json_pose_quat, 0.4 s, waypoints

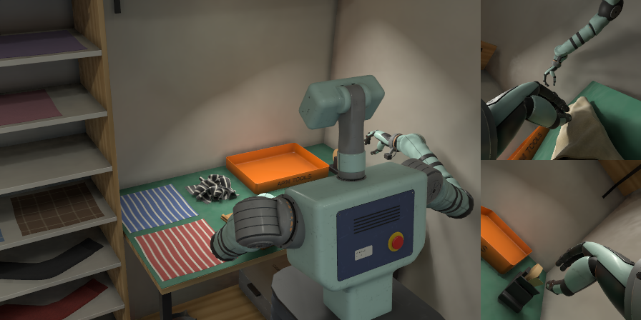R 574 -549 174, 60 1 -80, 80 1 60, 30, tips 13 18 105, 18 61 105, 3 61 105. L 474 -225 50, 6 -69 -72, -6 72 -70, 2, tips 13 -32 104, 18 -46 105, 3 -47 105. Base. Camera -789 782 1013, 78 -44 -44, -48 -87 2
{"right": {"position": [0.574, -0.549, 0.174], "rotation": [0.221, 0.666, 0.676, 0.227], "gripper": 0.030, "thumb": [0.013, 0.018, 0.105], "index": [0.018, 0.061, 0.105], "middle": [0.003, 0.061, 0.105]}, "left": {"position": [0.474, -0.225, 0.050], "rotation": [0.013, -0.040, 0.926, -0.375], "gripper": 0.002, "thumb": [0.013, -0.032, 0.104], "index": [0.018, -0.046, 0.105], "middle": [0.003, -0.047, 0.105]}, "base": [0.000, 0.000, 0.000]}

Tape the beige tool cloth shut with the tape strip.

{"right": {"position": [0.575, -0.553, 0.173], "rotation": [0.222, 0.667, 0.674, 0.226], "thumb": [0.012, 0.017, 0.104], "index": [0.018, 0.060, 0.105]}, "left": {"position": [0.474, -0.226, 0.049], "gripper": 0.008, "thumb": [0.013, -0.028, 0.105]}}
